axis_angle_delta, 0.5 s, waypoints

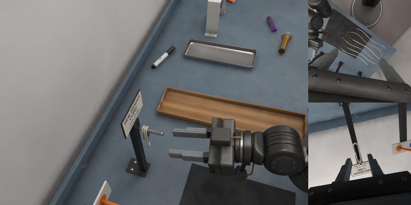R 464 -324 1053, 97 -21 -14, 22 98 0, 42. L 312 -49 1251, 0 0 -100, 0 100 0, 110. Camera 470 -19 1563, 6 -64 -77, -100 0 -9

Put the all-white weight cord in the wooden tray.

right position: 6.4 -2.3 0.0; rotation: -0.01 -0.01 -1.00 7.6; gripper: 3.7
left position: 0.1 0.0 0.0
